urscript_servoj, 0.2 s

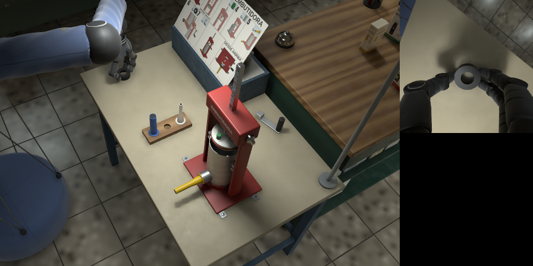R joints 92 -13 -114 88 -65 3 129, 591 313 24, -1 1 -100, 48 88 0, 50, tips 0 -36 177, 15 36 178, -15 36 178. Torso joints 693. Base. Camera 848 -966 1387, 5 58 -81, 100 0 5
servoj([1.6011, -0.2187, -1.9916, 1.5355, -1.1392, 0.0451, 2.2583])
rq_move(172)
set_thumb([0.000, -0.036, 0.177])
set_index([0.015, 0.036, 0.178])
set_middle([-0.015, 0.036, 0.178])
set_torso([0.693])
set_base([0.000, 0.000, 0.0000])

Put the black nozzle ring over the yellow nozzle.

rq_move(197)
set_thumb([0.000, -0.022, 0.173])
set_index([0.015, 0.024, 0.176])
set_middle([-0.015, 0.025, 0.176])
set_base([0.000, 0.000, 0.0001])
